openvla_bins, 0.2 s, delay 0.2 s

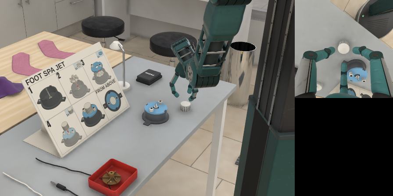R 158 -16 1693, -2 87 50, -50 42 -75, 54, tips 0 -36 153, 30 18 152, -30 17 153. Base. Camera 899, 2 -87 -50

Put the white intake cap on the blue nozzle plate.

128 138 134 128 128 128 93 128 128 128 128 128 128 128 128 128 128 128 128
